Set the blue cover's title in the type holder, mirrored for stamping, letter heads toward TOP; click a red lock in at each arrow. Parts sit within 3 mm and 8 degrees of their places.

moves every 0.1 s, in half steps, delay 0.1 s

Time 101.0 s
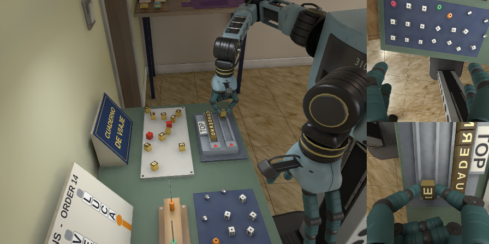C539 R531641447501600500400501491015t519485631i519516632m481481581r481512605e566572513 L549602317500600500478500597112t519566631i519434631m481434631r481566631e608554269

R501520502
R502512501
hold
hold
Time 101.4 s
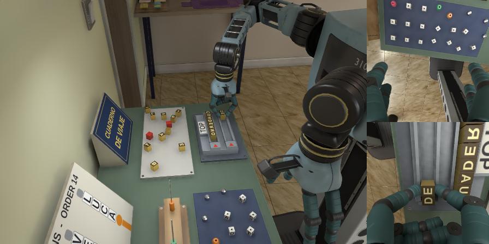C539 R531644447501600500400501491015t519485631i519516632m481481581r481512605e566572513 L549602317500600500478500597112t519566631i519434631m481434631r481566631e608554269

hold
Rt500493500i500505500
Rt500489499i500508500
Rt500487499i500509500
Rt500496500i500503500
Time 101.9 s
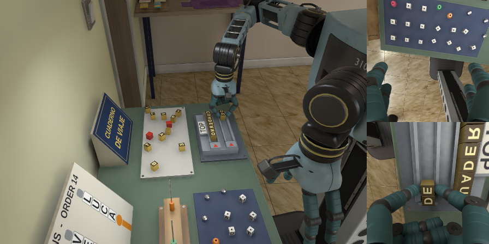C539 R531644447500600500400500491027t519477631i519520632m481481581r481512605e566572513 L549602317500600500478500597112t519566631i519434631m481434631r481566631e608554269

R502500501t500504500i500499499
Rt500507500i500497499
Rt500505500
Ri500498500
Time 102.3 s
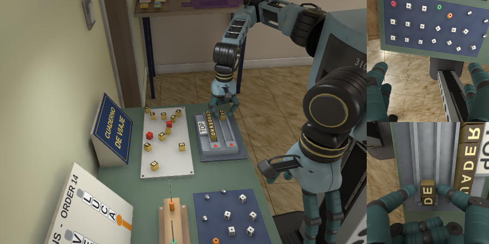C539 R531644447500600500400500491027t519479631i519521631m481481581r481512605e566572513 L549602317500600500478500597112t519566631i519434631m481434631r481566631e608554269

hold
Rt500501500
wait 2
R502488501
R502478501500502500500
R492466498499514502500
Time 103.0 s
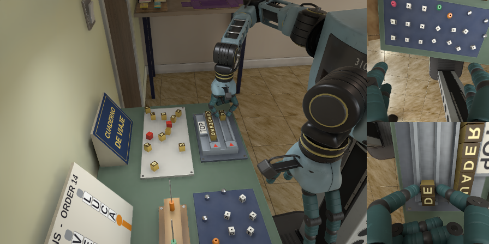C539 R531643447500600500400501491023t519481631i519520631m481481581r481512605e566572513 L549602317500600500478500597112t519566631i519434631m481434631r481566631e608554269

R479462492498532501500
R451470483496568501500
R428484474493600502500
R408494464493624504500e434480462
